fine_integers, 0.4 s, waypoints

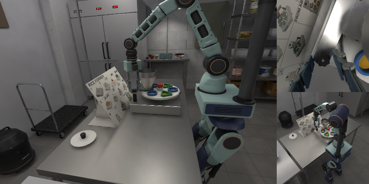R 491 -20 164, 0 0 -100, -80 -60 0, 44. Base. Camera 257 839 502, 22 -90 -38, -98 -21 -6
49148,-2022,16439,28089,-14026,12,4391,0,0,0

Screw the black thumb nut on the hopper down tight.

49115,-2037,16387,31401,-492,34,4392,-13,-17,-1
